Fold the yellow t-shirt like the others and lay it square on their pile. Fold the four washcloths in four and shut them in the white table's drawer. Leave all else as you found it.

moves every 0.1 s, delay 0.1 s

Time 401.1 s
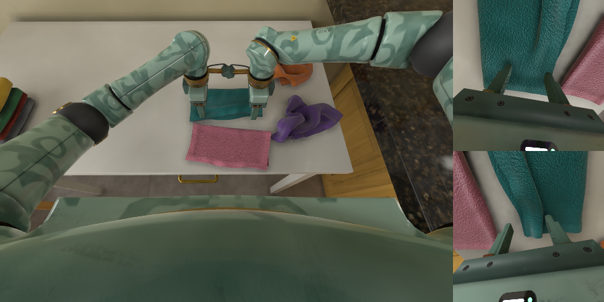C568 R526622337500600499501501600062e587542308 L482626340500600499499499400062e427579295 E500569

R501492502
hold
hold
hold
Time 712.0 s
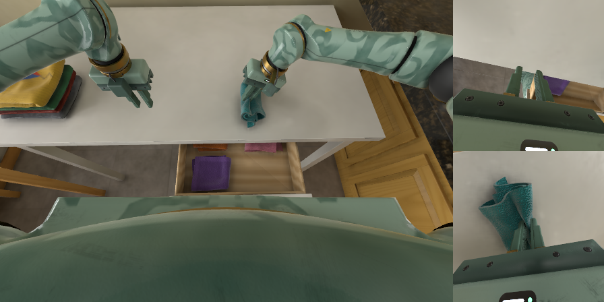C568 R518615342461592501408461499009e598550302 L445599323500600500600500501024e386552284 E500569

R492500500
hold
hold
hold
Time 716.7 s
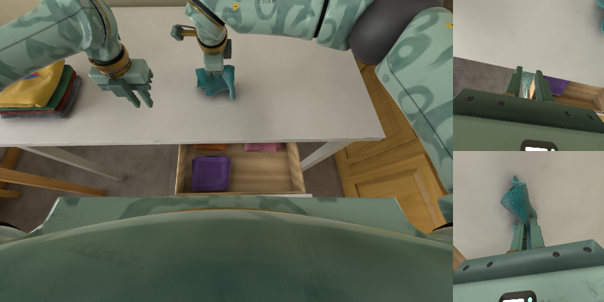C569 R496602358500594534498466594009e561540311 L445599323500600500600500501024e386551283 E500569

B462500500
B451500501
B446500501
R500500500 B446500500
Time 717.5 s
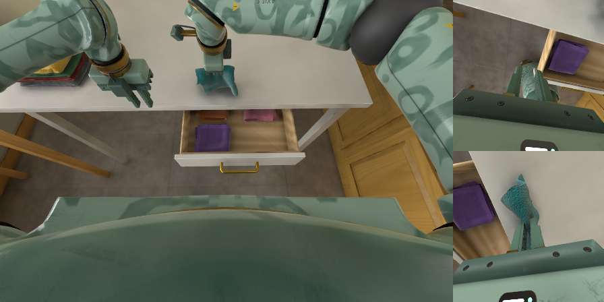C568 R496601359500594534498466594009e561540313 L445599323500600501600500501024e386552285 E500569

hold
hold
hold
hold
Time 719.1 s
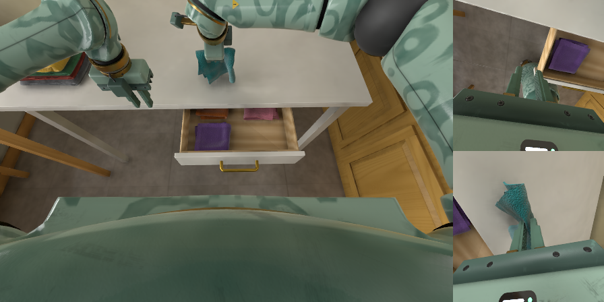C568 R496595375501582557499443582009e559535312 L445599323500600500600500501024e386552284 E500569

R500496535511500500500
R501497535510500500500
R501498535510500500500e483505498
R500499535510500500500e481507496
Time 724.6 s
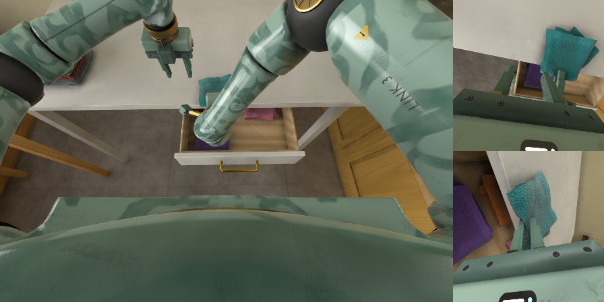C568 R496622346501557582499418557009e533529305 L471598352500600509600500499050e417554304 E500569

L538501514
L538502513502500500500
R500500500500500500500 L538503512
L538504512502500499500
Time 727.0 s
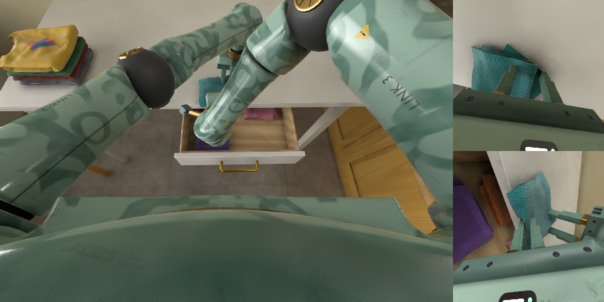C568 R496622345501558582499418558009e533529305 L505622368486598514599514499045e470556303 E500569

hold
hold
L500500500500500500490
L500500500500500500490
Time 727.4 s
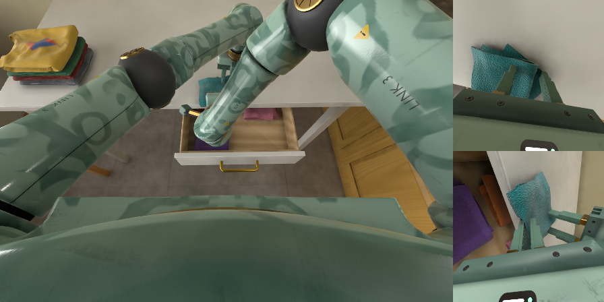C568 R496622345501558582499418558009e533529305 L505622369487598514599514499041e470556303 E500569

L500499500500500500490
L500499499500500500490
L500499499500500500490
L500500499500500500490
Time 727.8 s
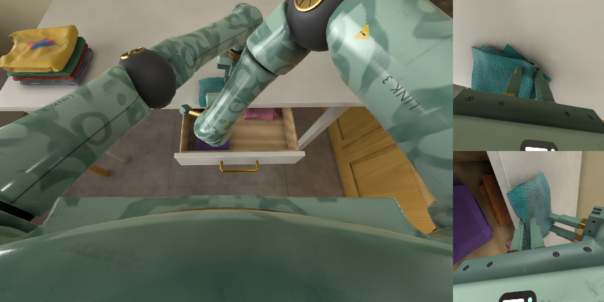C568 R496622345501558582499418558009e533529305 L505622369487598514599514499021e470556303 E500569

L500499500500500500490
L500499500500500500492
L500499500500500500494
hold
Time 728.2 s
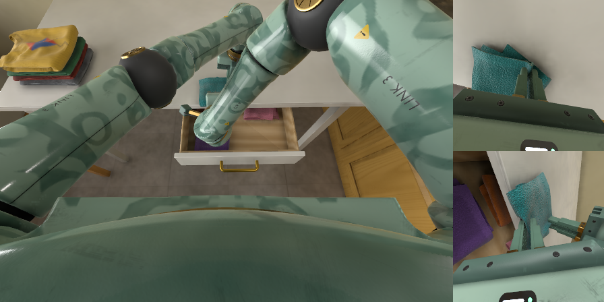C568 R496622346501558582499418558009e533529305 L505621369486598514599514499005e471556303 E500569

hold
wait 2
L500500499501500500490
hold
L500500499500500500500
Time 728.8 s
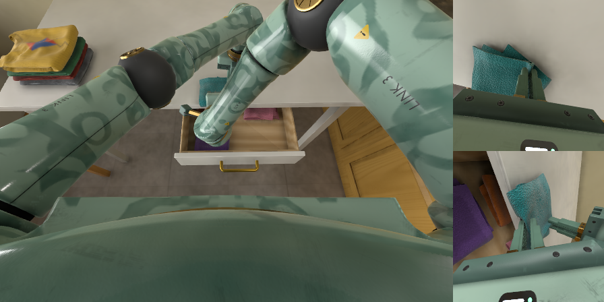C568 R496622346501558582499418558009e533529305 L505622369487598515599514499004e470556304 E500569

hold
hold
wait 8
L500496500
L500492500500501500500
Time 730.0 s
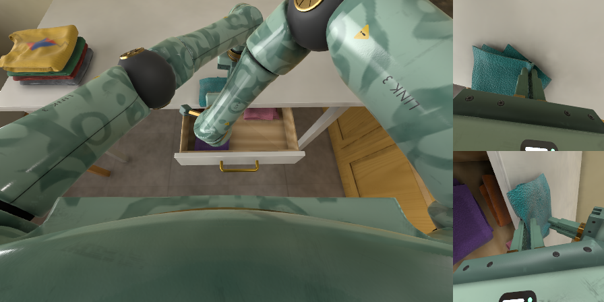C568 R496622345501558582499418558009e533529305 L506621368487598514599514499004e470556304 E500569

L500488499
L500486497500502500500
L501484496500504500500
L503485495500506500500
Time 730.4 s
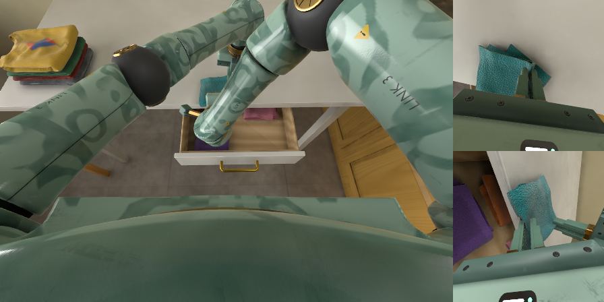C568 R496622345501558582499418558009e533529305 L506617368487598515599514496004e465556305 E500569

L505488494500507500500
L507492493500509500500
L510496492500511500500
L511500492500513500500
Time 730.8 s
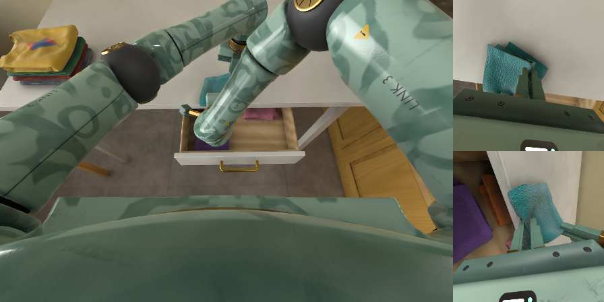C568 R496622346501557582499418558009e533529305 L508612365489598516598514485004e463556306 E500569

L511504494500512500500
L510507496500510500500
L508511498500507500500
L506513499500505500500
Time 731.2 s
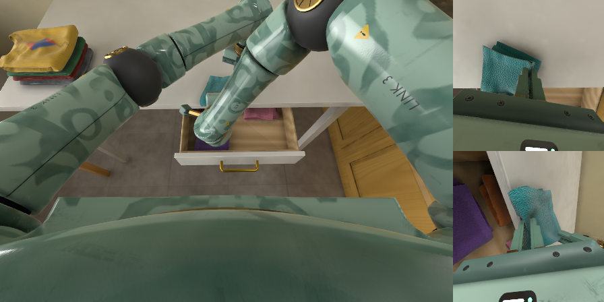C568 R496622346501557582499418557009e533529305 L513615363491598517594514469004e465558305 E500569

L503511500
L501507500
hold
L500501500
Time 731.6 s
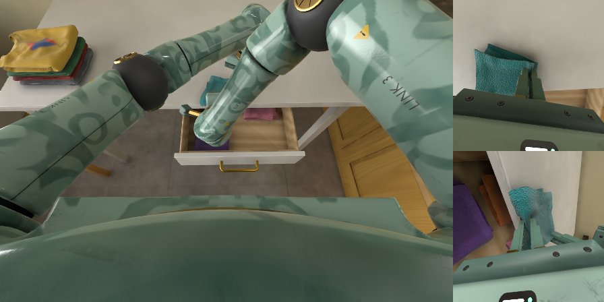C568 R496622345501557582499418558009e533529305 L514619363492598518593514466004e466559304 E500569

L500500500
hold
hold
hold
R500499500500500500521
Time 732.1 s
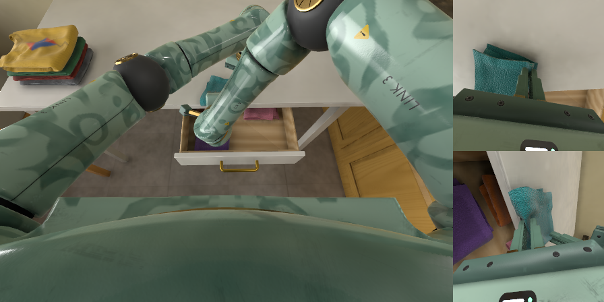C568 R496622346501557582499418558009e533529305 L514619363492598518593514467004e467559304 E500569

hold
hold
hold
hold
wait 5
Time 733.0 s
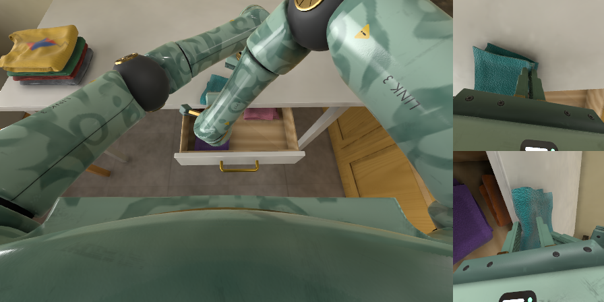C568 R496622346501558582499418558030e533529305 L514619363492598518593514467004e466559304 E500569

R500500499501502500500
R500501499501505500500e500507500
R501500500501508500500e502511501
R501500501501510500500e503512501
R501500500501510501500e501513500
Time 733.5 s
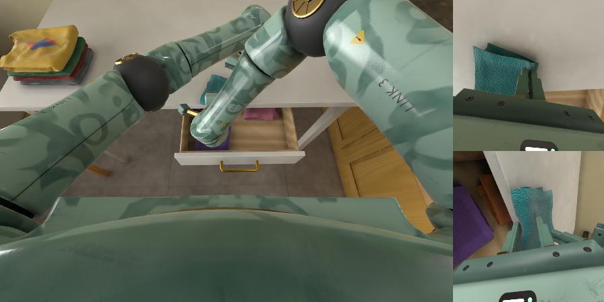C568 R496622346508557582504418556030e533533306 L514619363492598518593514467004e467559304 E500569

R501500500502510501500e499512499
R501500500502510500500e499513499
R501500500501510500500
R501500500501508500500
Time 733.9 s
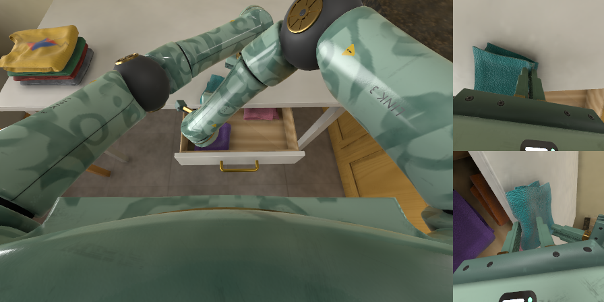C568 R496623346520555581513417554030e533538305 L514619363492598518593514466004e466559304 E500569

R500499500501505500500
R500499499501503500500
hold
hold
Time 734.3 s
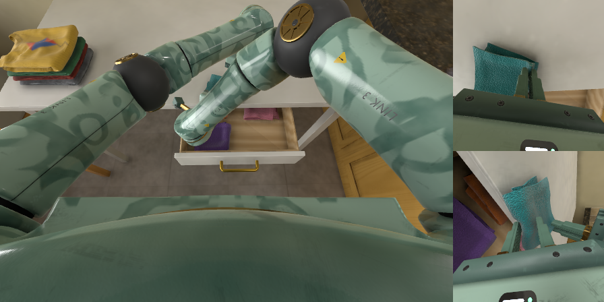C568 R497623346526554580517416552030e531539304 L514619363492598518593514467004e466559304 E500569

hold
R500499500500500500490
R500500500500500500490
R500500500500500500490
R500499499500500500490
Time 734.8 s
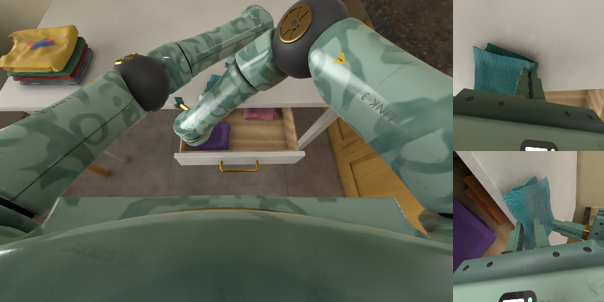C568 R497623346526554580517416552020e531539304 L514619363492598518593514467004e466559304 E500569

R500499499500500500492
R500500499500500500493
R500500500500500500493
R500499500500500500494
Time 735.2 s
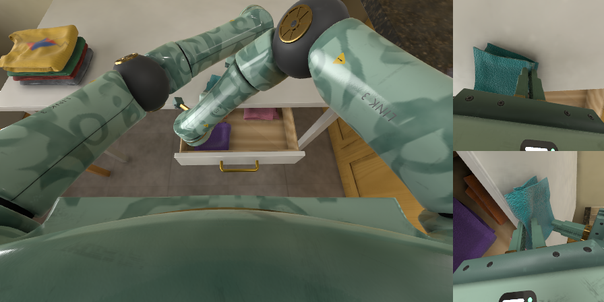C568 R497623346526554580517416552011e531539304 L514619363492598518593514467004e467559304 E500569

R500499500500500500494
R500499499500500500494
R500500499500500500494
R500500499500500500495
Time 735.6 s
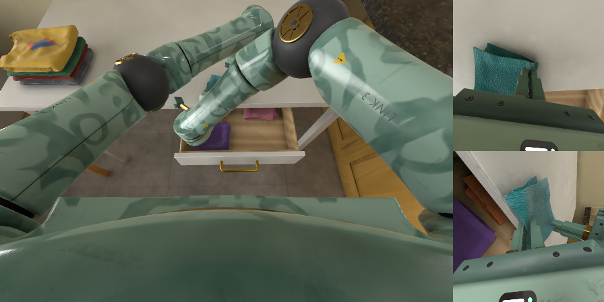C568 R497623346526555580517416552009e531539304 L514619363492598518593514467004e467559304 E500569

R500500500500500500495
R500499500500500500495
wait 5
L500499499500500500528
hold
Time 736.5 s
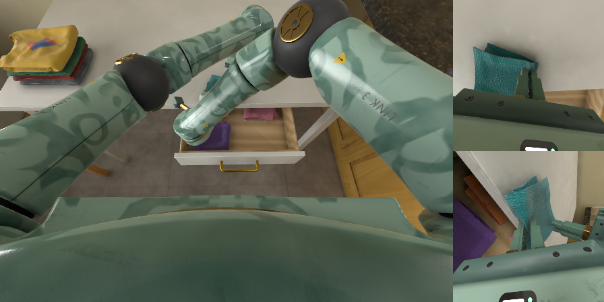C568 R497623346526555579517416552009e531539304 L514619363492598518593514467007e466559304 E500569

hold
L500500500
hold
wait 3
L500490500
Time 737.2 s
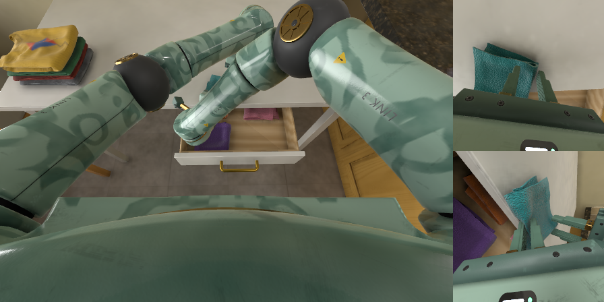C568 R497623346526555579517416552009e531539304 L514619363492598518593514467032e467559304 E500569

L500480500
L499470500500499500500
L496465500500498499500
L488466498499495497500e478488509
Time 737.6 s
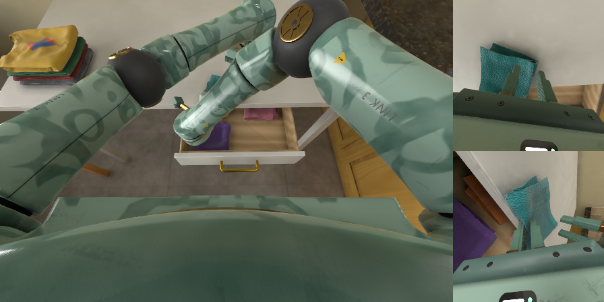C568 R497623346526555580517416552009e531539304 L514610363492598518594513467032e463555306 E500569

L477471497498493496500
L469477496497492496500
L466482496497492497500
L465486495498493497500
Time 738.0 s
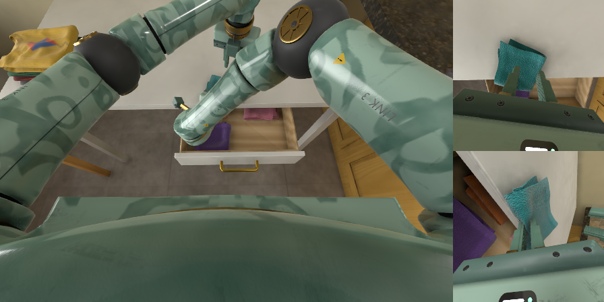C568 R497623346526555579517416552009e531539304 L504599362496599514597507477032e448553309 E500569

L463489495498494497500
L462492494497493497500
L462495493497493497500
L462498491497495498500
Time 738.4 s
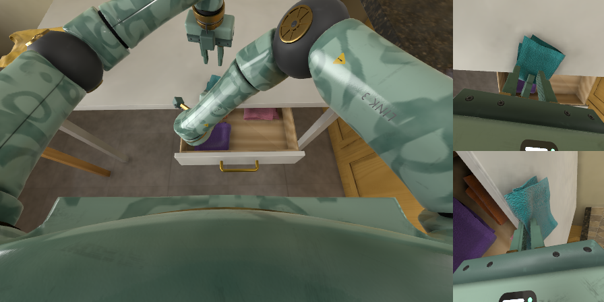C568 R497623346526555580517416552009e531539304 L488594359500599511599502486032e431553309 E500569

L461500490497496500500
L462500489497496500500
L462501488497497500500
L462501487497497500500
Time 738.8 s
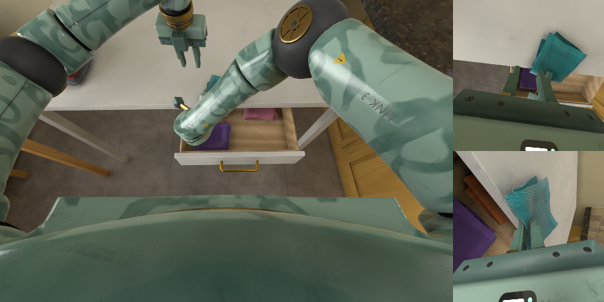C568 R497623346526555579517416552009e531539304 L472594355501600508600500492032e416553305 E500569

L463501486497497501500
L464501485497497501500
L464501485497497500500
L464501484497497500500e472501482
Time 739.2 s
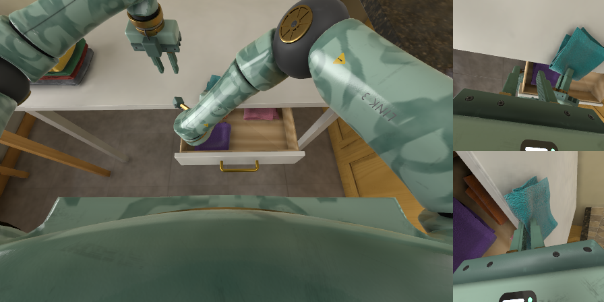C568 R497623346526555579517416552009e531539304 L456595349500600504600500496032e402552298 E500569

L465501484497497500500
L473501487
L481500491499498500500
L491500495
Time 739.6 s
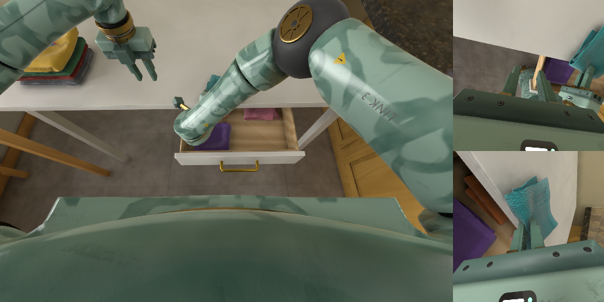C568 R497623346526555579517416552009e531539304 L443595343500600501600500500032e393552291 E500569

hold
hold
hold
hold
R501493502499500501500
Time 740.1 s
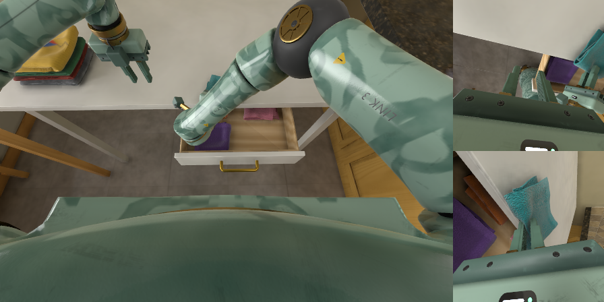C568 R497623346526555579517416552009e531539304 L442595342500600500600500501032e393552291 E500569

R502486504496499502500
R504479507493499502500
R505475509492500503500
R505473511490500504500
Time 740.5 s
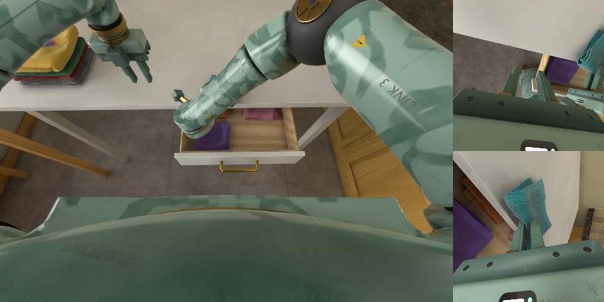C568 R498616348524561576518421558009e538532308 L442595342500600500600500501032e393552291 E500569

R506474512487499504500
R506474512486498504500
R506474511486498504500
R507475509486498504500
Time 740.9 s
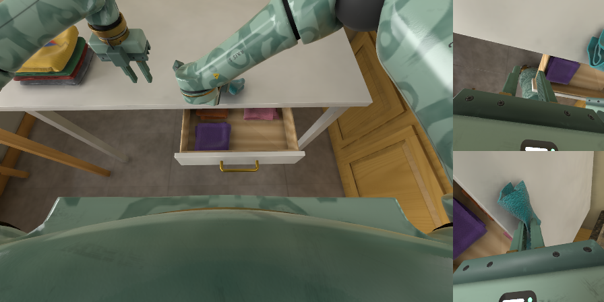C568 R500605353519575563521434572009e551523310 L442595342500600500600500501032e393552291 E500569

R509477507485497503500
R510480503485493502500
R510482500487488501500
R512484498488486500500
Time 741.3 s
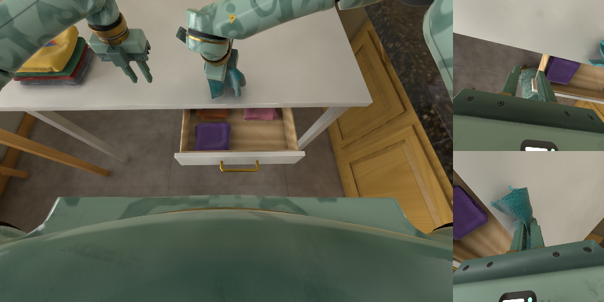C568 R504596356511587547517451586009e562518310 L442595342500600500600500501032e393552291 E500569

R513486499488486499500
R514487498487486499500
R515490498488486499500
R515492497488486499500
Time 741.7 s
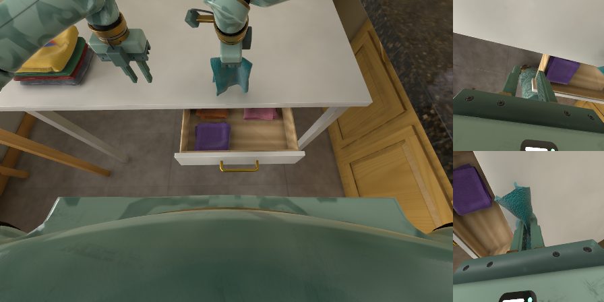C568 R509590355503594533498467594009e572515310 L442595342500600500600500501032e393552291 E500569

R515494496489485499500
R515496497491484498500
R515497496494483497500
R515498495496482497500
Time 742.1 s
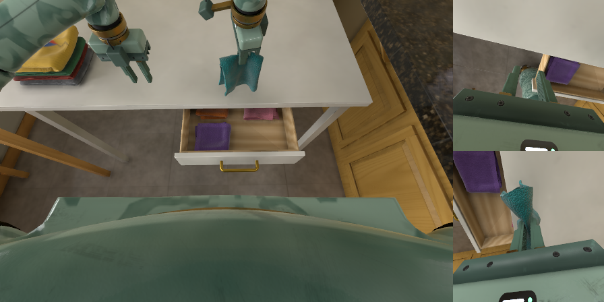C568 R516588354499598519476481595009e577514309 L442595342500600500600500501032e393552291 E500569

R515498494496481497500
R515498493496482497500
R515498492495482497500
R516498491495482497500
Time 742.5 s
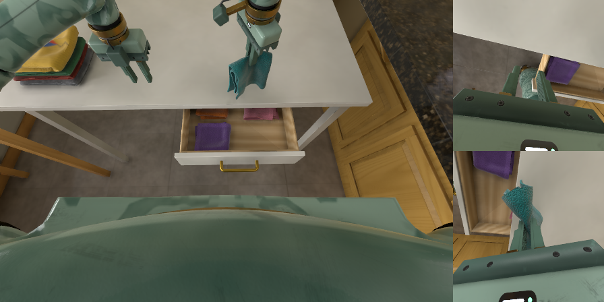C568 R522587352499599514451487586009e582513307 L442595342500600500600500501032e393552291 E500569

R515499491496483497500
R512499493497486498500
R508500494498490499500
R505500496499495499500
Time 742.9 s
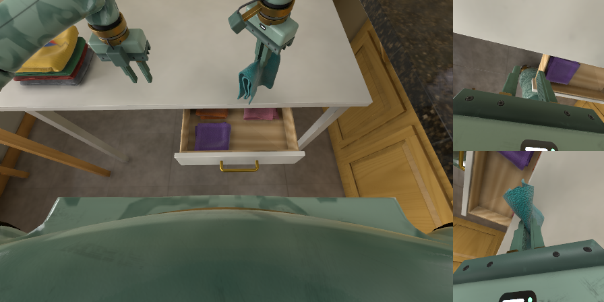C568 R528587349499600508432494573009e586512306 L442595342500600500600500501032e393552291 E500569

R502499499499498499500
hold
hold
hold
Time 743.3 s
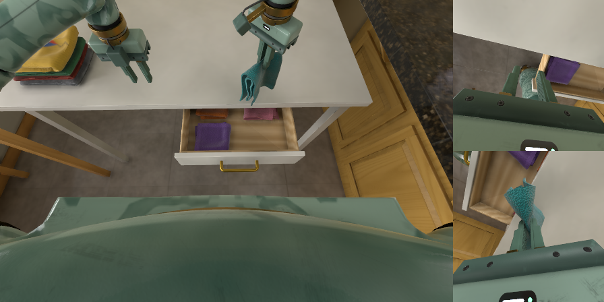C568 R528587348500600507430495571009e586512306 L442595342500600500600500501032e393552291 E500569

hold
hold
hold
hold
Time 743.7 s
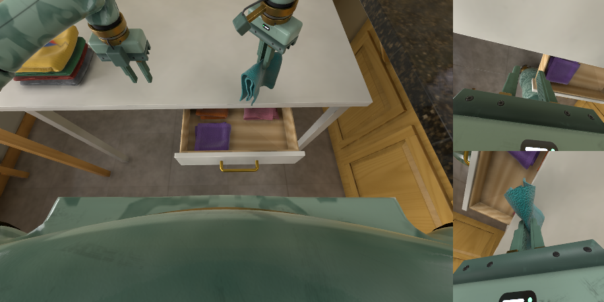C568 R528587348500600507430495571009e586512306 L442595342500600500600500501032e393552291 E500569

hold
hold
R514500495499493500500
R527501491499486500500
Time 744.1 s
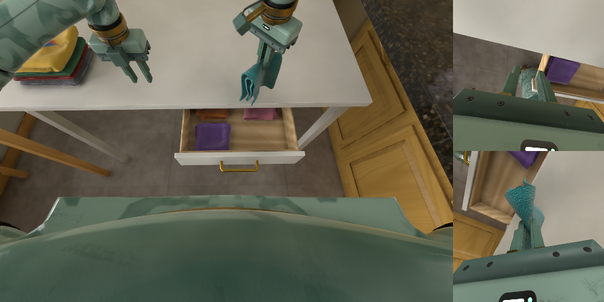C568 R531587347500600507428495569009e588512305 L442596342500600500600500501032e393552291 E500569

R533502490498484500500
R533503489497484499500
R532504489497484499500
R532504489498483499500
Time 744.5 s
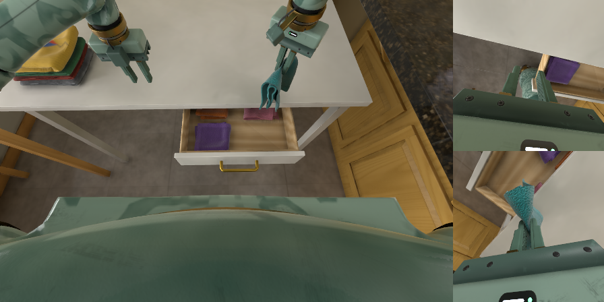C568 R544588343499600504413497550009e600512300 L442595342500600500600500501032e393552291 E500569

R532504488498483499500
R531504487497484499500
R531506487498485499500
R530506487499487499500
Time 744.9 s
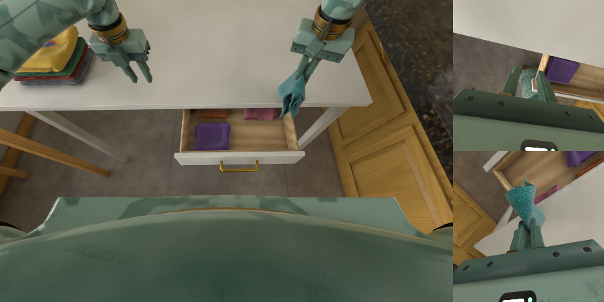C568 R558591338499600501404499528009e610512293 L442595342500600500600500501032e393552291 E500569

R530506486499488500500
R530506485499489500500
R529508485500490500500
R528509485500489499500e521510481
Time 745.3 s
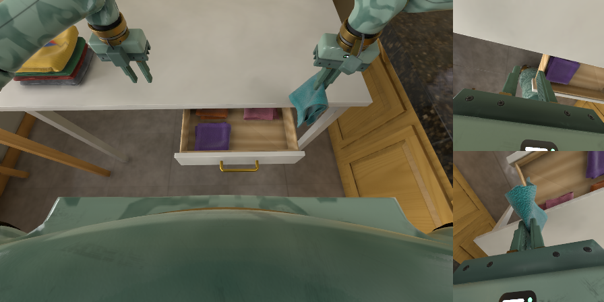C568 R571594332499600500401499512009e620514285 L442595342500600500600500501032e393552291 E500569

R526513486500489499500e520516481
R524518487500490500500e517515483
R519523490500494500500
R512528492
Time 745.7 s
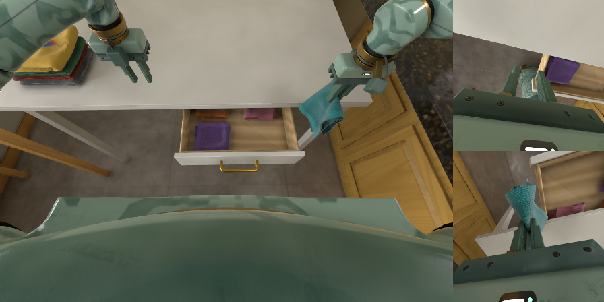C568 R581601327500600500400500499009e627520278 L442595342500600500600500501032e392552291 E500569

R505531495
R499530499
R495523500500499500500
R493515500
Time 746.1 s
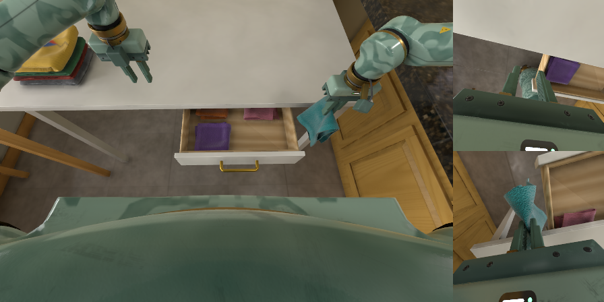C568 R581614326500600500400500499009e626525281 L442595342500600500600500501032e393552291 E500569

R490511500
R486512500
R482510499500500498500
R480506499500500496500
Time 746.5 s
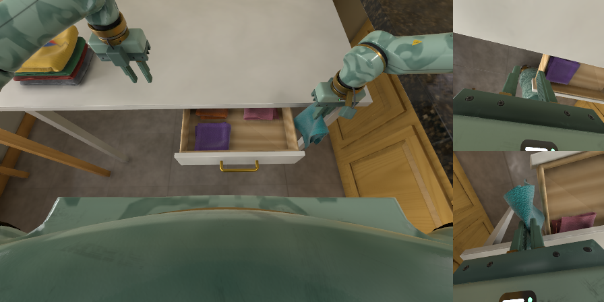C568 R576619326501600500400501499009e622528286 L442595342500600500600500501032e392552291 E500569

R480504499500500495500
R481504499500499495500
R481505500500499494500
R481505499500500493500
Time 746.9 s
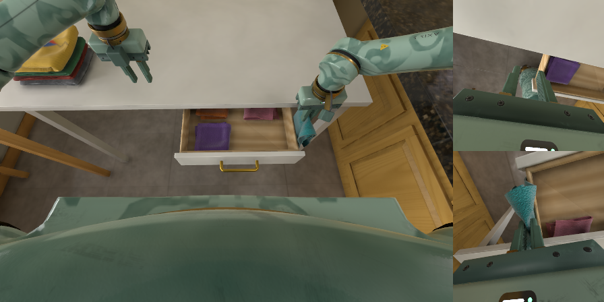C568 R567621326509600500400509499009e614528294 L442595342500600500600500501032e393552291 E500569

R481506499501500492500
R482506500501500492500
R482507500500499492500
R483509499500500492500
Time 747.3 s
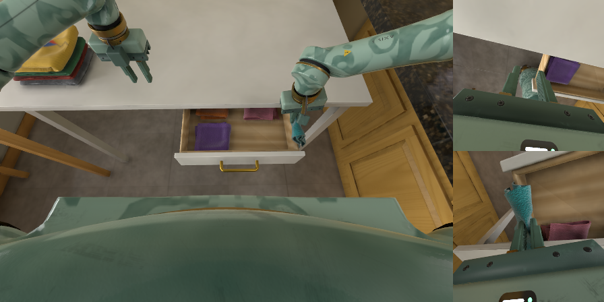C568 R559624326520598500402520499009e602529302 L442595342500600500600500501032e393552291 E500569

R484510499500500492500
R484511500500500492500
R484512499500500492500
R485512499500500492500
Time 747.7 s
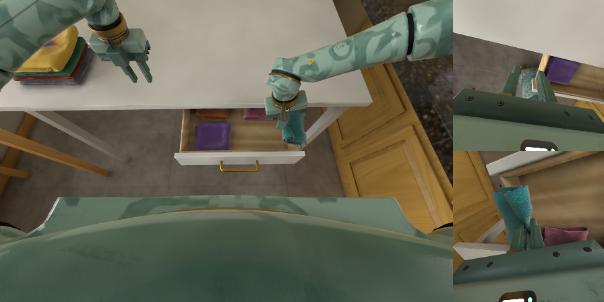C568 R552629326532595500405532499009e589533308 L442595342500600500600500501032e393552291 E500569

R486513499500499492500
R487514500500499492500
R487514500500500492500
R487513500501500492500
